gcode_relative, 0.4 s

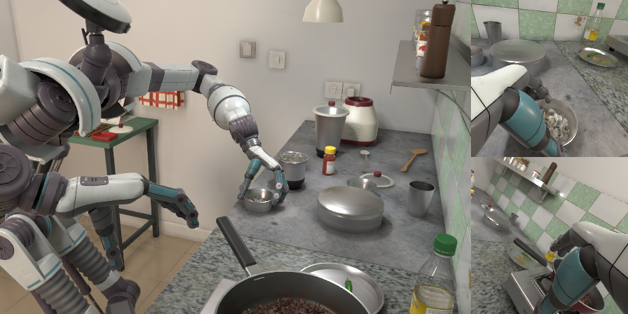R 402 -504 1136, 43 18 -88, 81 34 47, 119, tips 21 -14 152, 30 130 154, 6 130 155. L 570 73 934, -16 -59 -79, -96 27 0, 85, tips 22 2 155, 30 -104 155, 5 -101 154. Base. Camera 596 -1102 1523, -8 93 -36, 100 10 1

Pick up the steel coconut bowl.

T2 G91 G1 X1.3 Y0.8 Z21.6 A0.0 B0.0 C0.0 S70.0
T2 M100 (thumb) -0.2 -1.6 0.0
